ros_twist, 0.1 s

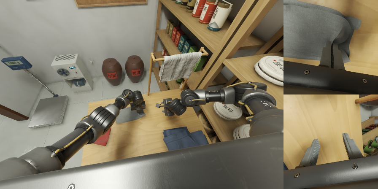R 470 -225 938, 49 10 -87, 87 0 49, 51. L 517 -41 829, 0 0 -100, 0 -100 0, 2. Base. Head -9 54. Camera 122 -11 1624, 58 -9 -81, -15 -99 0

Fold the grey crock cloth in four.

right_twist: {linear: {x: 0.000, y: 0.000, z: 0.000}, angular: {x: 0.00, y: 0.00, z: 0.00}}
right_gripper: {position: 0.051}
left_twist: {linear: {x: 0.001, y: -0.001, z: -0.018}, angular: {x: 0.00, y: 0.00, z: 0.00}}
left_gripper: {position: 0.000}
cmd_vel: {linear: {x: 0.000, y: 0.000}, angular: {z: 0.00}}
head: {pan: 0.00, tilt: 0.00}
